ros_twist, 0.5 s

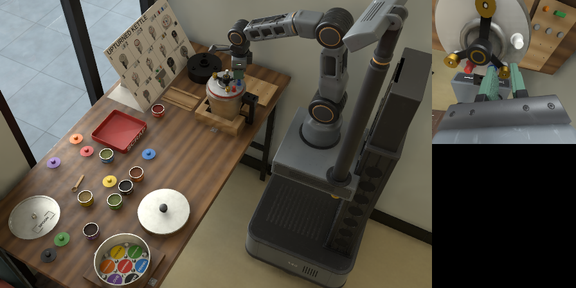R 413 -17 211, 0 0 -100, 38 -93 0, 24. Base. Camera -59 1211 1420, 26 -57 -78, -91 -42 0

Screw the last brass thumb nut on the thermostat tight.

twist: {linear: {x: 0.001, y: -0.001, z: 0.002}, angular: {x: 0.00, y: 0.00, z: 2.09}}
gripper: {position: 0.024}
cmd_vel: {linear: {x: 0.000, y: 0.000}, angular: {z: 0.000}}
